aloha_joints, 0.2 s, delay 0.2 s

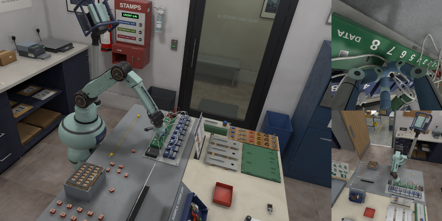R joints 4 37 100 41 46 -124, 518 83 944, 3 46 -89, 1 89 46, 4, tips 0 -4 142, 13 3 145, -12 3 145. Torso joints 315. Base. Camera 879 -1278 2023, -21 82 -53, 95 29 8
[0.064, 0.652, 1.747, 0.713, 0.796, -2.158, 0.03, 0.000, -0.004, 0.142, 0.013, 0.003, 0.145, -0.012, 0.003, 0.145, 0.315, 0.000, 0.000, 0.000]

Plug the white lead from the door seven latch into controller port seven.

[0.077, 0.678, 1.745, 0.766, 0.802, -2.219, 0.10, 0.000, 0.008, 0.134, -0.015, -0.008, 0.125, 0.017, -0.009, 0.125, 0.315, 0.000, 0.000, 0.000]
